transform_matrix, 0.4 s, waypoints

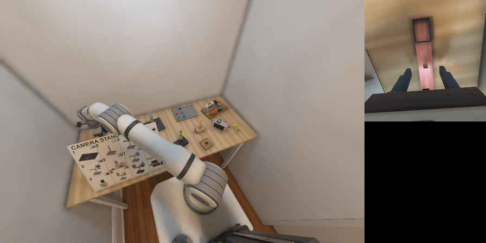R 640 441 51, 0 1 -100, 100 -9 0, 64. Base. Camera -6 120 774, 59 -25 -77, -38 -92 0
matrix: 0.094 0.996 0.000 0.640 0.995 -0.094 0.011 0.441 0.010 -0.001 -1.000 0.051; gripper: 0.064
base: 0.000 0.000 0.000

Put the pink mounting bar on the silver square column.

matrix: 0.095 0.995 -0.001 0.641 0.995 -0.095 0.010 0.442 0.010 -0.002 -1.000 0.012
